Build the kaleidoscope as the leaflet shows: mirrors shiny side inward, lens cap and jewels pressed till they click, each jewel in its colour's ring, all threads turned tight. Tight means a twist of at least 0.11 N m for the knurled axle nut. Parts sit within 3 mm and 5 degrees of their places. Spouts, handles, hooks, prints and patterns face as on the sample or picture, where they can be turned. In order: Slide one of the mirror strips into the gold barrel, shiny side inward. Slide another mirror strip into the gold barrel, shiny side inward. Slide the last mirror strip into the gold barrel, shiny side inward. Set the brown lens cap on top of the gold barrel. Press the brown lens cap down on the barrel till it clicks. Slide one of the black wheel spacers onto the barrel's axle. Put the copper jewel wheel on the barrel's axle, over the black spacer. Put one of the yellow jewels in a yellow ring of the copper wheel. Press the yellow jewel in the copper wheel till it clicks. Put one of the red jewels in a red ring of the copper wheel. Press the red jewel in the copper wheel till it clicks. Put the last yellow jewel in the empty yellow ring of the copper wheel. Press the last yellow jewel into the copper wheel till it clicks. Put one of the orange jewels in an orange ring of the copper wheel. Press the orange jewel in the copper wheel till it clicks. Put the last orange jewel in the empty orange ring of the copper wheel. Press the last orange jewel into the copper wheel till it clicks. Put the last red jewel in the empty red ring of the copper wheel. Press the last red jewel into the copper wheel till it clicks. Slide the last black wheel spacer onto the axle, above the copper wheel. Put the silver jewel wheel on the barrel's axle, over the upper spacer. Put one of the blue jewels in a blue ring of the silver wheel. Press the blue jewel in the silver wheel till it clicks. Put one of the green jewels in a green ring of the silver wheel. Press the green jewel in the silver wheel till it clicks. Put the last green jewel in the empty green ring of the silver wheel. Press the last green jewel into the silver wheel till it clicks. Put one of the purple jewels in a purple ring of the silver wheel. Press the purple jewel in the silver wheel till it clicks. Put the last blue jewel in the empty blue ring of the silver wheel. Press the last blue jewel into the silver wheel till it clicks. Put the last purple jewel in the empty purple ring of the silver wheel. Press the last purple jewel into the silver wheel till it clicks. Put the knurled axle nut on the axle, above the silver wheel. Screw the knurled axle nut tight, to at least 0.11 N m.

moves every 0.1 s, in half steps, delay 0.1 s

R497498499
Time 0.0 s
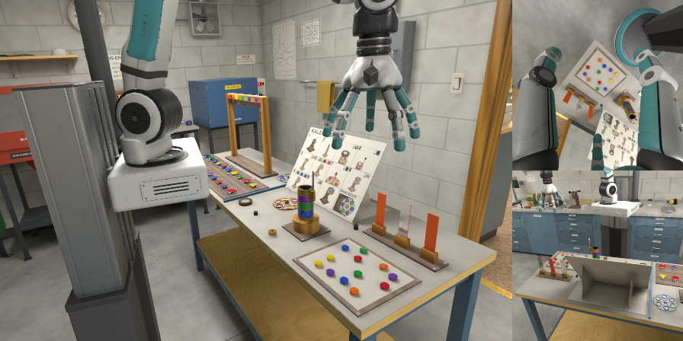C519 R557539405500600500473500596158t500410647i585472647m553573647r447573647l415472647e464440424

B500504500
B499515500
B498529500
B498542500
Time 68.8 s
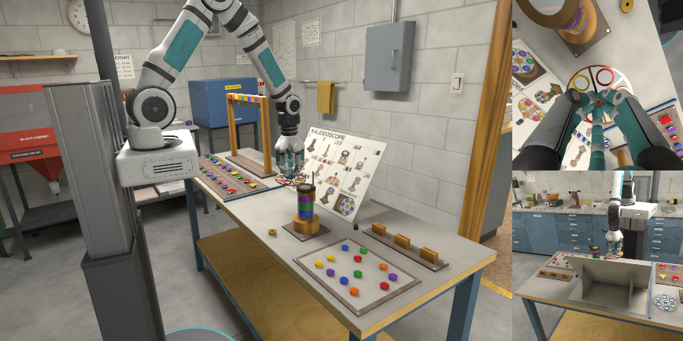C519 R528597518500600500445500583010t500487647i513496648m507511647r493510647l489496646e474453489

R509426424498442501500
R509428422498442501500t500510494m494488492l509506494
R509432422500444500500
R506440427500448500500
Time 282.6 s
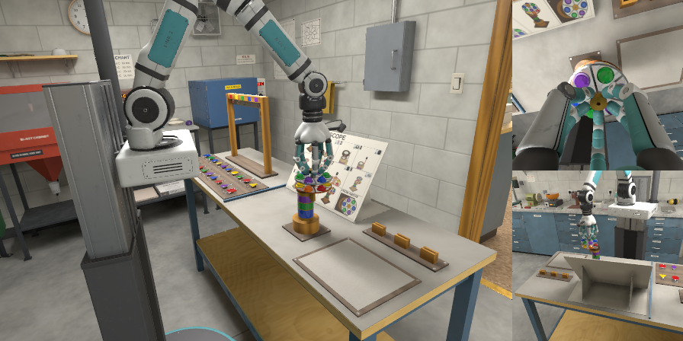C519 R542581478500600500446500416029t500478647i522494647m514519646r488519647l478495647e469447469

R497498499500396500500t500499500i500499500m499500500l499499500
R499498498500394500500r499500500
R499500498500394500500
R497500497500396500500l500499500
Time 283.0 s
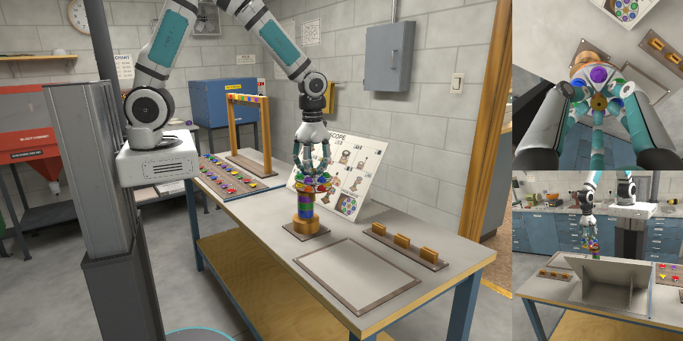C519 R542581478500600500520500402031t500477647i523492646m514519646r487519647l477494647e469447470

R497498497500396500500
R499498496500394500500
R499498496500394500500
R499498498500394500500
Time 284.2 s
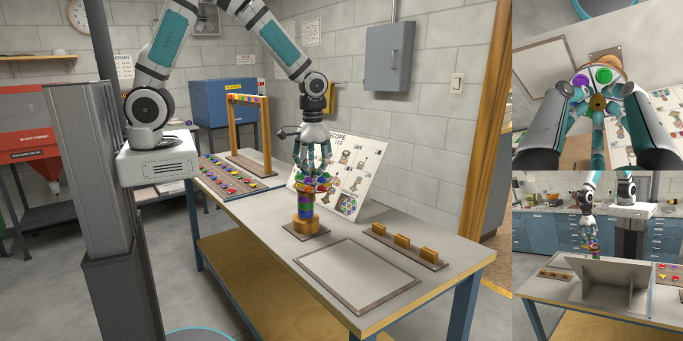C519 R542581478500600500556500583031t500476647i523492646m514519646r486519647l478493647e469447469

R499498498500396500500
R500500500500394500500
R500498500502394499500
R497498499502394499500
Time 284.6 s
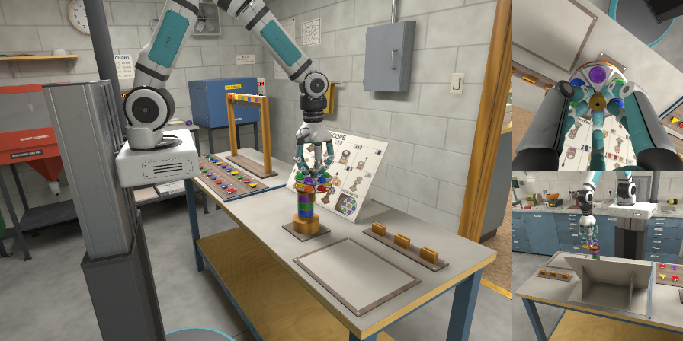C519 R542581478499600500481500598031t500476647i523492646m514519646r486519647l478493647e470447469

R497498499499398498500t500501500i499501500m499499500r501499500l501500500
R497498499499414498500t500505500i496502500m497496500r503496500l505501500
R499498498500436500500
Rt500505500i495501500m497496500r503495500l505502500
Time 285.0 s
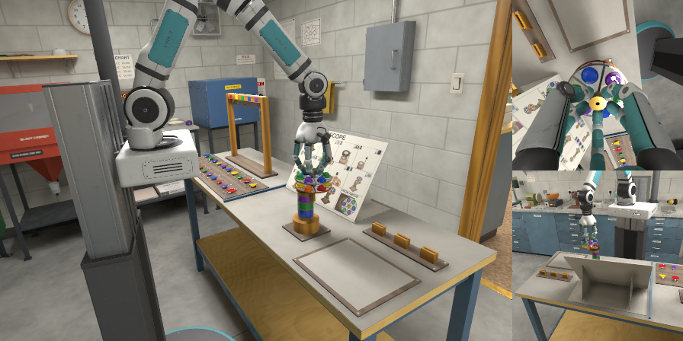C519 R542581478500600500423500564027t500478647i521493647m512517647r488517647l480493647e469447469

R499500498500500500500t500500499i499500500r500499500l505502500
R497500499500532500500t500503498i496501498m498497498r503496497l504501498
R497500499500556500500t500509495i488504493m493490493r508489492l512503493
R499500498500580500500t500515493i480507488m488484488r513483488l519505488
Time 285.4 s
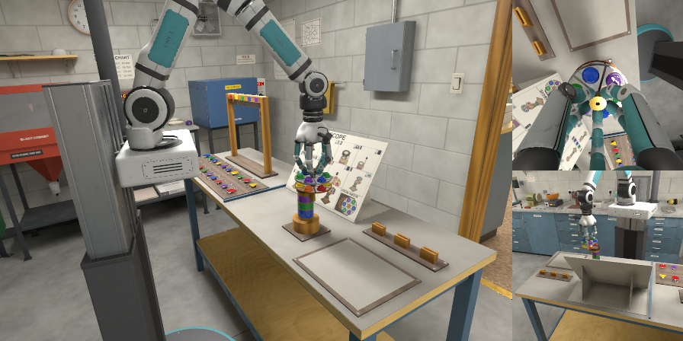C519 R542581478500600500428500570024t500480646i520493647m512515647r488516647l482494647e470447469

R499498496500598500500t500516491i478508486m486482486r514481486l522506485
R497498497500606500500t500515492i479509487l521506487
R497498497500606500500l521505487
R497496497500604500500l521504487
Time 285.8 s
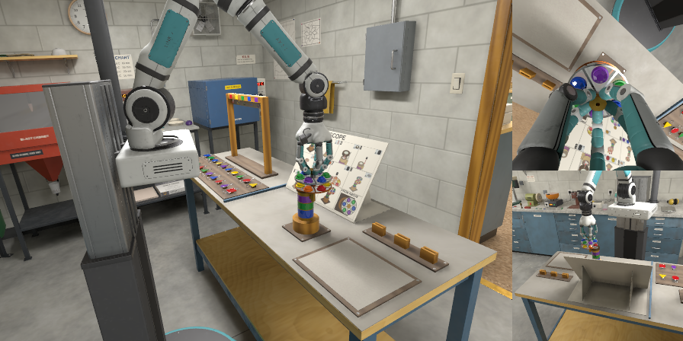C519 R542581478500600500501500600021t500482646i518493646m511515646r489515646l483496646e470447469

R497496499500604500500
R496498499500604500500
R496496499500602500500
R496496499500602500500
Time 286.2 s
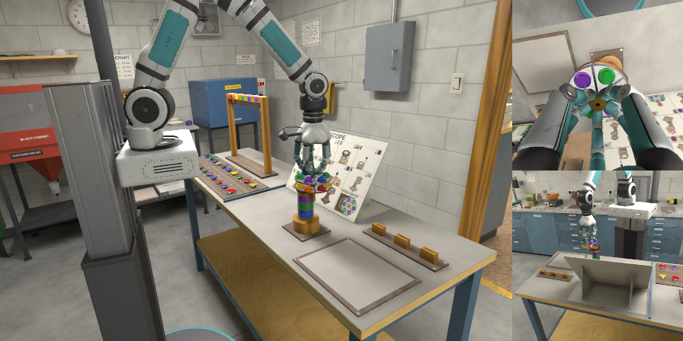C519 R542581478500600500563500577021t500482646i518493646m511515646r489515646l483495646e470447469

R496498499500604500500i480510487l522503487
R496498499500604500500
R496496499500604500500
R496496499500604500500
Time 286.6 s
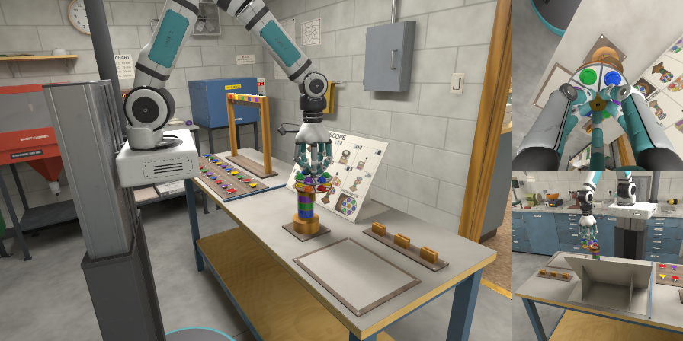C519 R542581478500600500599500512021t500482646i518494646m511515646r488515646l483495646e469447469

R496498499500604500500
R496498499500602500500
R496496501500602500500
R496498501500604500500
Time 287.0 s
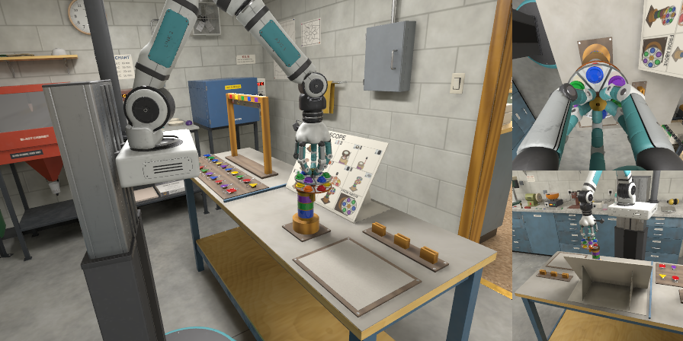C519 R542581478500600500574500432021t500482646i518494646m511515646r488515646l483495646e469447469

R496498501500604500500
R496496501500604500500m486482487r515483487
R498496501500604500500
R498498501500604500500
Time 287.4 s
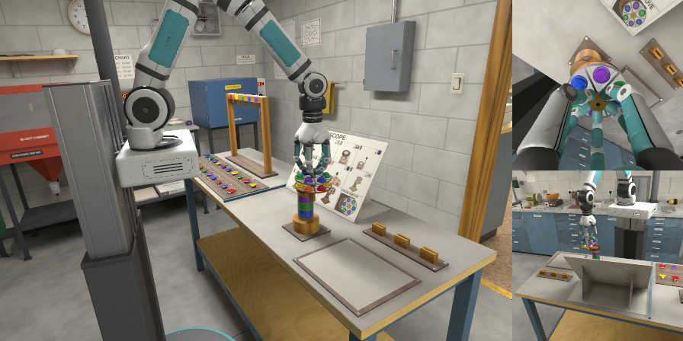C519 R542581478500600500515500401021t500482646i518494646m511515646r489515646l483495646e469447470

R498498501500602500500
R498496501502602499500i480511487m486482486l522502487
R498498501502590499500
R497498499500576500500
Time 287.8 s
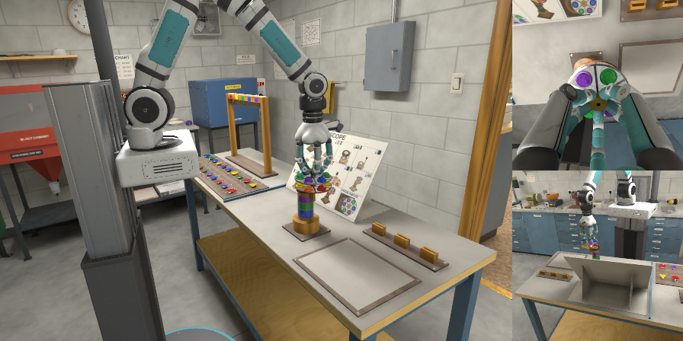C519 R542581478500600500443500418021t500482645i518493646m512514646r491516646l483496646e470447470

R497496499500556500500t500513493i481514486m483484486r512481487l522499487
R500498500500540500500
R499498498500524500500i481516486m479487486r508480488l523495487
Ri480515486m478488486r506479488l523493487
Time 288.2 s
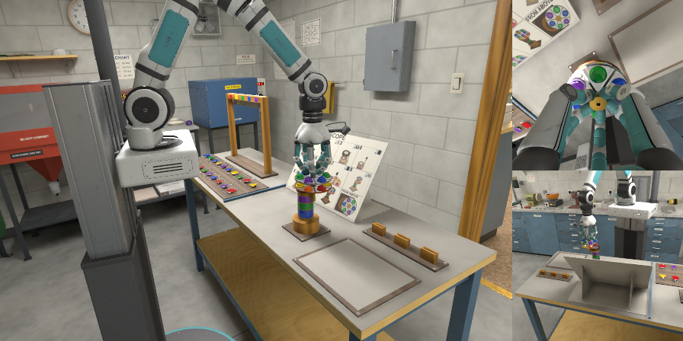C519 R542581478500600500417500444021t500482646i519494646m515512646r494517646l483499645e470447470

Rm477489486r505479488l524492487
Rm476489486l524491487
hold
R500496500500510500500m475490486r504478488l524489487
R500496500500520500500
